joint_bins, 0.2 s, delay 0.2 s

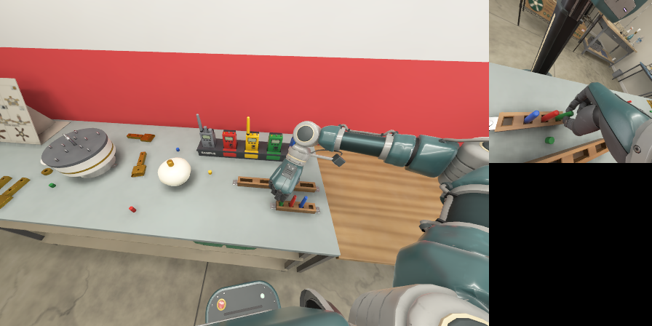R joints 88 64 -103 110 122 -78 -97, 372 -190 876, 0 0 -100, -71 71 0, 0, tips 15 35 124, 16 56 125, 7 43 71, -10 40 63, -21 40 57. Torso joints 661. Base. Head -9 50. Camera 129 -17 1378, 63 -10 -77, -16 -99 0

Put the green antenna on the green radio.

136 129 131 126 135 122 136 0 128 128 128 128 128 128 128 128 127 128 128 127 128 128 127 131 128 128 128 128 128
